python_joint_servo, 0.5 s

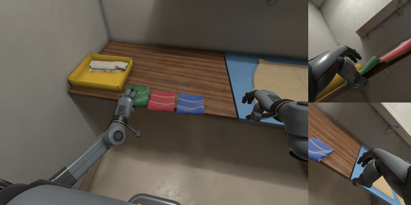R joints 93 106 -125 138 7 -39 100, 514 -279 118, 25 0 -97, 97 0 25, 50, tips 17 13 124, 27 80 125, 6 80 125, -13 40 67. L joints -13 31 -21 101 -107 -27 134, 554 206 19, 85 0 -52, -52 -2 -85, 68, tips 17 -4 124, 27 -89 125, 6 -89 125, -13 -40 67. Torso joints 597. Base. Head 11 50. Camera 125 15 547, 62 13 -77, 20 -98 0
right.servo_j([1.625, 1.844, -2.190, 2.415, 0.130, -0.680, 1.739])
right.gripper.move(0.050)
right.move_thumb(0.017, 0.013, 0.124)
right.move_index(0.027, 0.080, 0.125)
right.move_middle(0.006, 0.080, 0.125)
right.move_ring(-0.013, 0.040, 0.067)
left.servo_j([-0.231, 0.535, -0.361, 1.755, -1.870, -0.478, 2.333])
left.gripper.move(0.068)
left.move_thumb(0.017, -0.004, 0.124)
left.move_index(0.027, -0.089, 0.125)
left.move_middle(0.006, -0.089, 0.125)
left.move_ring(-0.013, -0.040, 0.067)
torso.move(0.597)
base.move(0.000, 0.000, 0.000)
head.move(0.199, 0.881)

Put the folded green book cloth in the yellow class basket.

right.move_index(0.026, 0.079, 0.124)
left.servo_j([-0.243, 0.535, -0.357, 1.772, -1.863, -0.474, 2.322])
left.gripper.move(0.054)
left.move_thumb(0.017, -0.011, 0.124)
left.move_index(0.027, -0.082, 0.125)
left.move_middle(0.006, -0.081, 0.125)
left.move_ring(-0.013, -0.040, 0.066)
